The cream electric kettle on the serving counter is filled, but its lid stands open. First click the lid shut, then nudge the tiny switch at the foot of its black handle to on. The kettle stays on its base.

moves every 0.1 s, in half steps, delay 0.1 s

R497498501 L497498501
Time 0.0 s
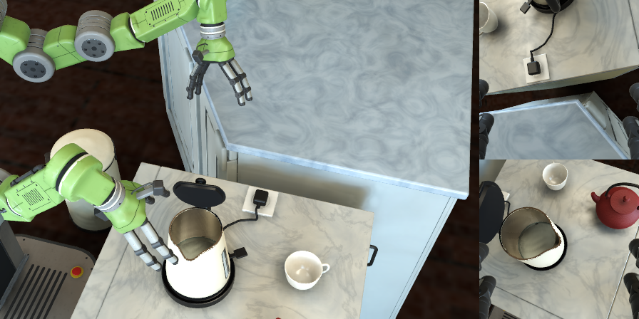C552 R462757409548587513516505401126t518426647i518574647m482574647r482426647e377752425 L489777520509589456414529542126t518574647i518426647m482426647r482574647e412753546

R506496517498502499500 L500502496502504497500
R521492547497506501500 L505508491504510493500
R532490568496508502500 L510512487505516491500
R537492575495510501500 L513514487506518490500
R539502576495510501500 L514516485507518488500
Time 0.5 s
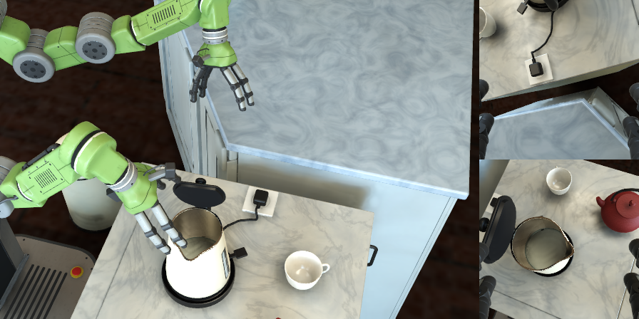C552 R468755420548587508511503401126t518426647i518574647m482574647r482426647e380751430 L491779518510590458420532550126t518574647i518426647m482426647r482574647e413753545

R539508572495510501500e535504546 L513514482507518488500e507502492
R539520564495512501500e524504523 L514512480507518488500e511502485
R537534556495512501500 L512512479507518488500e511502485
R534546545495510501500 L511510481507518488500
R533552535495510501500 L512510484506516490500
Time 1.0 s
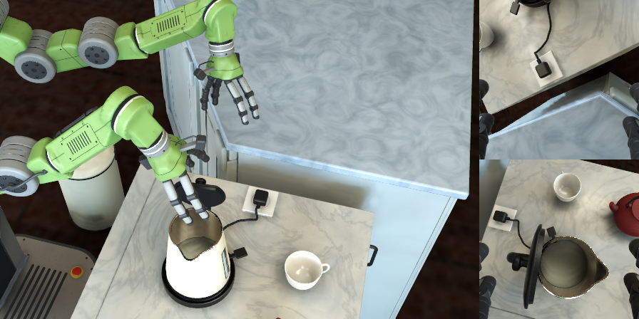C552 R479762438546589499501498400126t518426647i518574647m482574647r482426647e387751443 L496784513512592462434536566126t518574647i518426647m482426647r482574647e415754541

R522540522496508500500 L508506486504512493500
R507516509
L497498498499500497500
hold
hold
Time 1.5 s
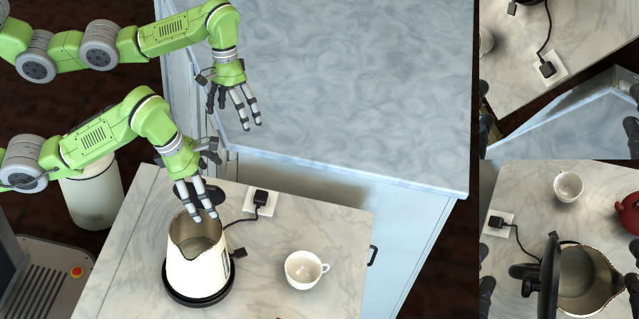C552 R484768442545589494496495400126t518426647i518574647m482574647r482426647e390754447 L498786511514592463440537571126t518574647i518426647m482426647r482574647e416754539

L496498500
hold
R497498498
R495498497
hold
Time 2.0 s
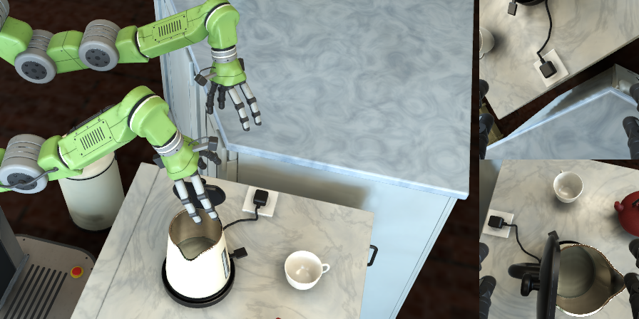C552 R484768441546589494496495400126t518426647i518574647m482574647r482426647e390754447 L498785511514592463440538571126t518574647i518426647m482426647r482574647e416754539

hold
R495498497 L497498498501502498500
R493500480499500502500 L502506489503508495500
R492502458496502502500 L509512480506516490500
R489498440 L513516473510520487500
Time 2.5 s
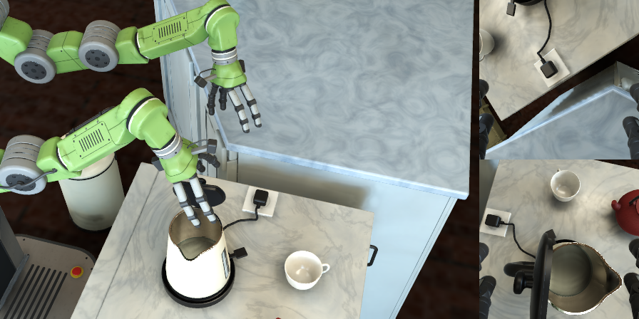C552 R483768438545589493496495400126t518426647i518574647m482574647r482426647e389754446 L498787510515592464444538574126t518574647i518426647m482426647r482574647e416754539

R485494431497502501500 L515516467511522485500
R483500427497502501500 L514516464510526483500
R484514428497502501500 L515516462510528483500
R486526434 L515518462511528481500
R487536444499502502500 L516518461511528481500
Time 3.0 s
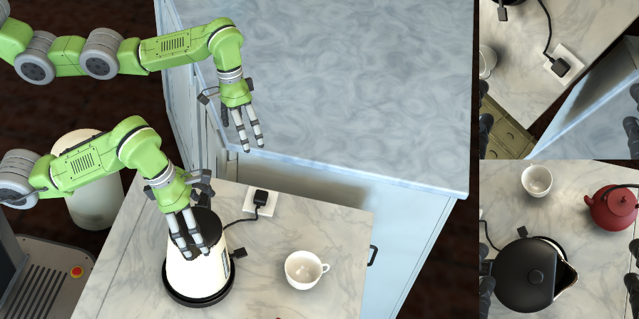C552 R480770419544589490494492400126t518426647i518574647m482574647r482426647e388755438 L504791501521593469470536588126t518574647i518426647m482426647r482574647e417755533

R489538459 L517520459511528481500
R493532473499502502500 L517518455512528479500
R495522485 L516516454512528479500
R497514494 L514516453511530481500
R497508498 L514514453511530481500
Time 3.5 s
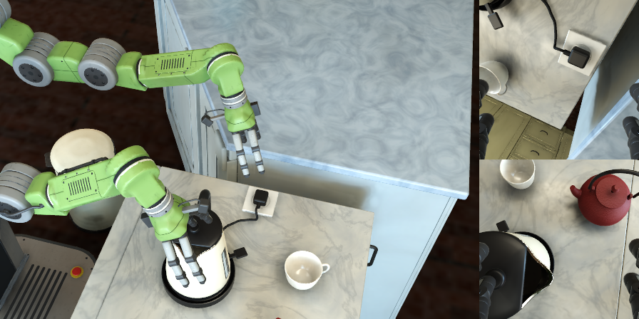C552 R478779411542590490493492401126t518426647i518574647m482574647r482426647e386760433 L510797488529592473501528596126t518574647i518426647m482426647r482574647e418757526

L512514452512528479500
R496486502 L511514451512528479500
R496468500 L509514449511528481500
R492454493498500499500 L506512450509528480500
R489448484 L506512450509528480500
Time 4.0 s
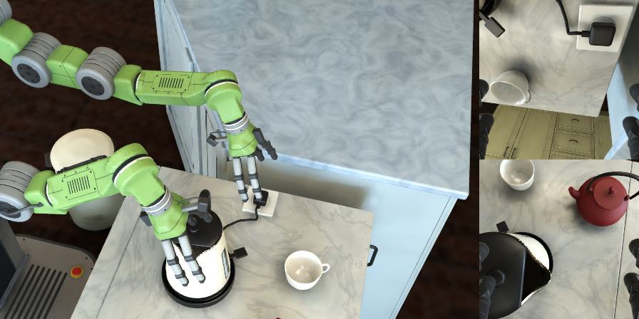C552 R478775410543590489493491401126t518426647i518574647m482574647r482426647e386759433 L514801474538589474532514594126t518574647i518426647m482426647r482574647e418757518

R485444477499500497500 L505510452511526481500
R484442472 L502508453511526481500
R482442468497500498500 L500510456510524483500
R480446467497502498500 L499508458507522483500
R481448470 L499508462506522485500
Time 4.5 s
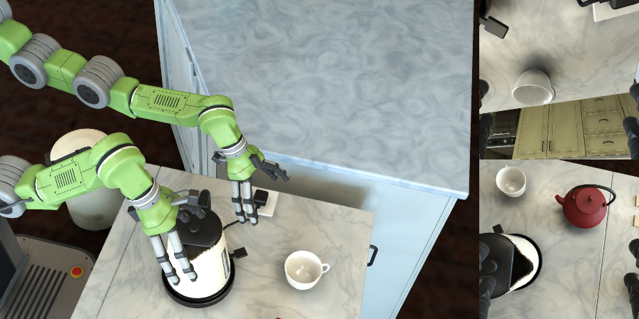C552 R475760402544589488493490401126t518426647i518574647m482574647r482426647e386750429 L516805460546584472555497583126t518574647i518426647m482426647r482574647e417758511

R481452473498500499500 L499506467507518488500e501484482
R487470483 L497502482504510493500e502484489
Le502492497
L495500504
hold
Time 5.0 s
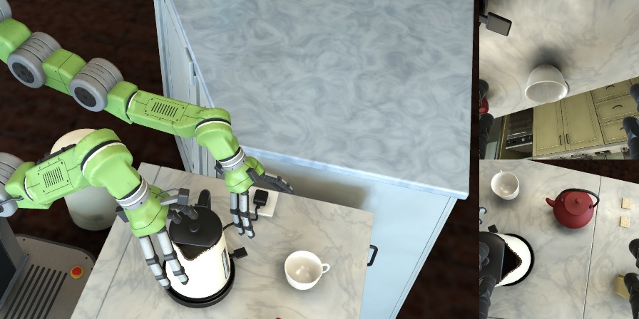C552 R472753397545588487493489401126t518426647i518574647m482574647r482426647e385743426 L517806454549582470564490576126t518574647i518426647m482426647r482574647e417756508

hold
hold
R498498503e519520495 L494498503e503492499
R497498505 L491496507e498500503
R497498505
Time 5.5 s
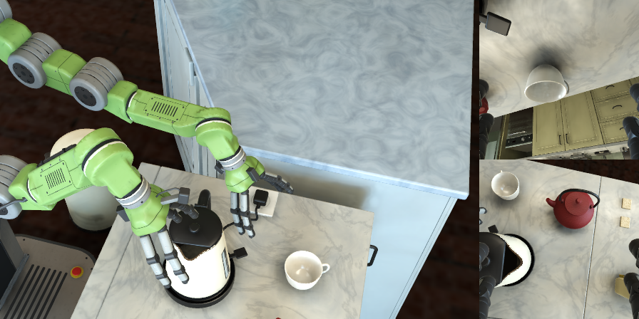C552 R472753397545588487493489401126t518426647i518574647m482574647r482426647e386745426 L517806454549582470564490576126t518574647i518426647m482426647r482574647e417756508

hold
hold
L494498503
hold
R496508502 L496508502
R498524503e503526499 L496524502e503522499
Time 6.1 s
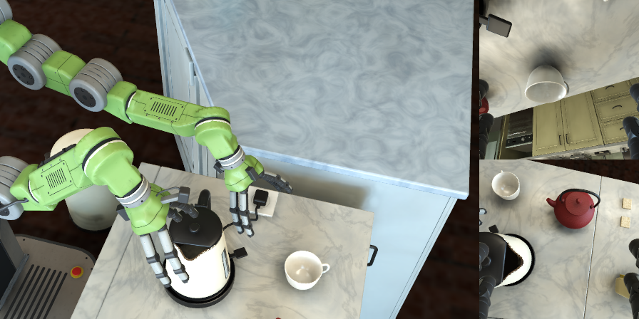C552 R472753398545588487492489401126t518426647i518574647m482574647r482426647e387746426 L516806455549582470564490576126t518574647i518426647m482426647r482574647e416757509

R498540503e503542499 L495540504e503542499
R499548502e503550499 L495550504e503546499
R499550502e503550499 L499548502e503542499
R496546502e503548499 L496546502e503540499
R496538502e503540499 L495538501e503536499
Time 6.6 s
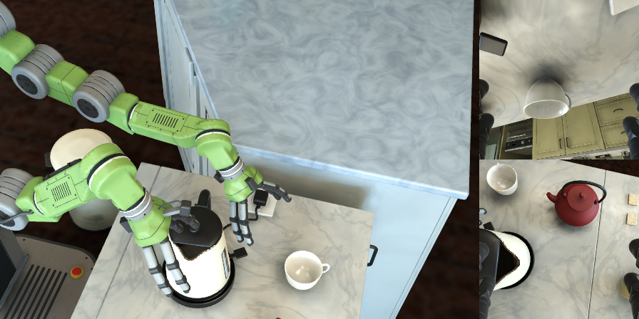C552 R472764398545588487492489401126t518426647i518574647m482574647r482426647e387757426 L517818455549582470564490576126t518574647i518426647m482426647r482574647e416768509

R496526502e504530498 L494526503e503530499
R496510502e505514499 Le503514499
hold
hold
hold
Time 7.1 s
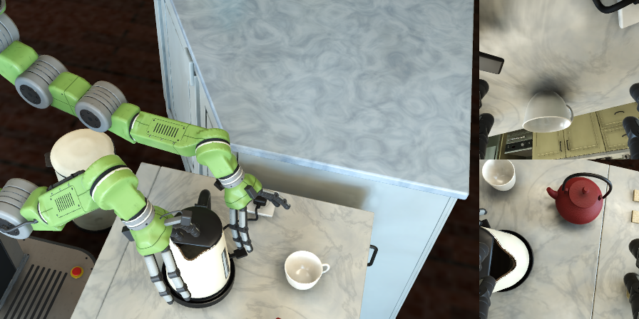C552 R472770398545588487492489401126t518426647i518574647m482574647r482426647e387763426 L516823455549582470564490576126t518574647i518426647m482426647r482574647e416775509

hold
L499520502
L502538501
L501536503
L498522503
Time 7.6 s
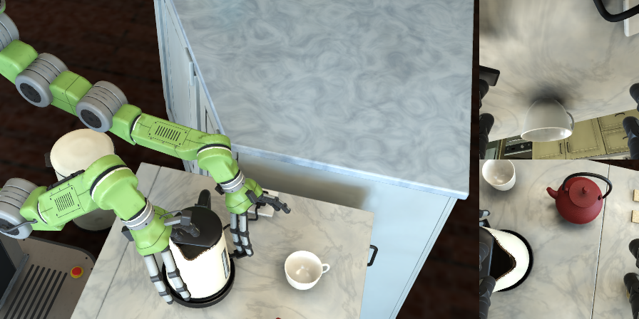C552 R472770398545588487492489401126t518426647i518574647m482574647r482426647e387763426 L517829454548582470564490576126t518574647i518426647m482426647r482574647e417775508

L495516504499500497500
L494510503
Le503506499
L494504503
L494486503
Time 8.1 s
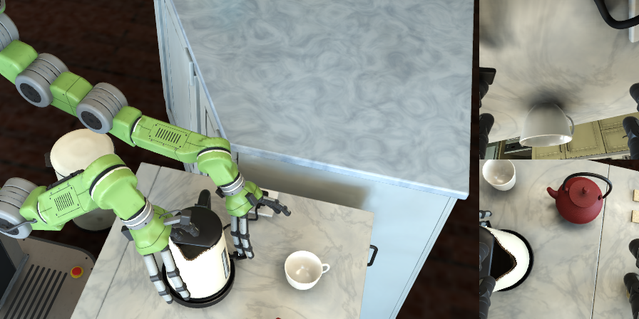C552 R472770398545588487492489401126t518426647i518574647m482574647r482426647e387764426 L517831454549581470563490577126t518574647i518426646m482426647r482574647e417777508

L495464504
L501448514503502499500
L503446527502502501500
L506446538501500503500
L509450547
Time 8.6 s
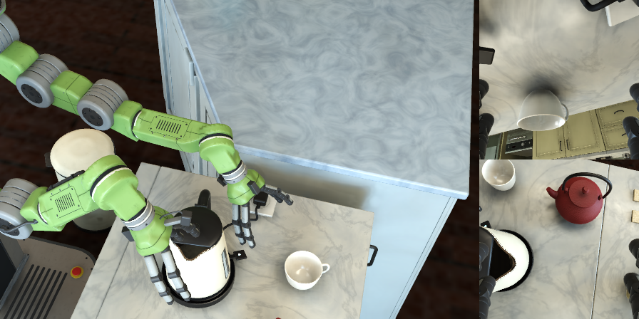C552 R472770398545588487492489401126t518426647i518574647m482574647r482426647e387764426 L518821458548582470564490576126t518574647i518426647m482426647r482574647e417775510

L511452553501500503500
L510456554
L509456552502500501500
L507464548502498501500
L502476529
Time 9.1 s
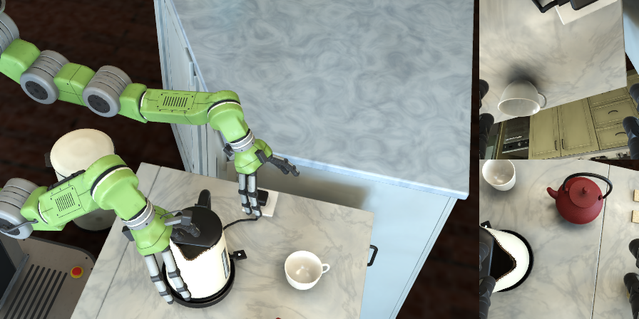C552 R472770398545588487492489401126t518426647i518574647m482574647r482426647e387764426 L522809471547583471564490576126t518574647i518426647m482426647r482574647e420770516

L497492512
L496498502
hold
hold
hold
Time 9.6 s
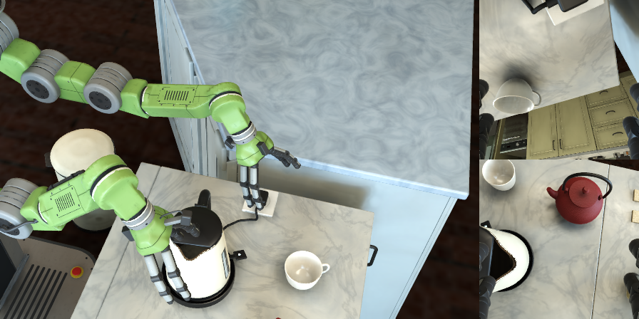C552 R472770398545588487492489401126t518426647i518574647m482574647r482426647e387764426 L523807474547584472564490577126t518574647i518426647m482426647r482574647e421769518

L496498500
hold
hold
hold
hold
hold
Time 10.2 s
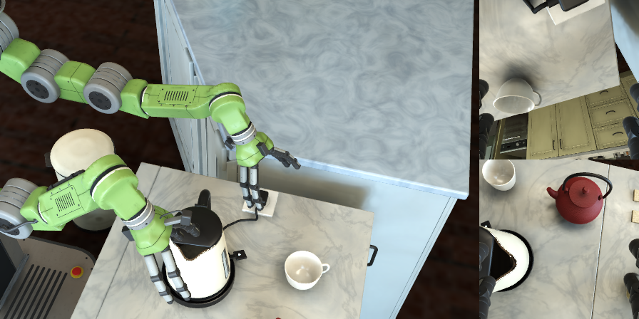C552 R472770398545588487492489401126t518426647i518574647m482574647r482426647e387764426 L523807474547584472564490576126t518574647i518426647m482426647r482574647e421769517

hold
hold
hold
hold
hold
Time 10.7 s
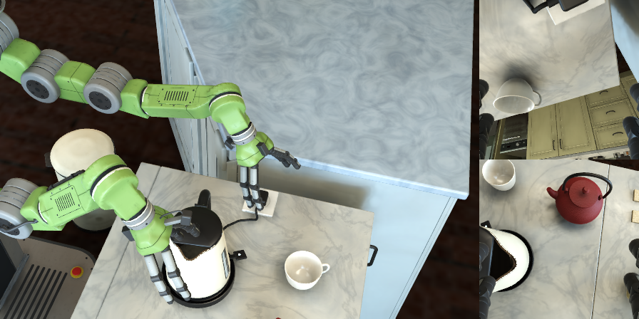C552 R472770398545588487492489401126t518426647i518574647m482574647r482426647e387764426 L523807474547584472564490577126t518574647i518426647m482426647r482574647e421769517

done
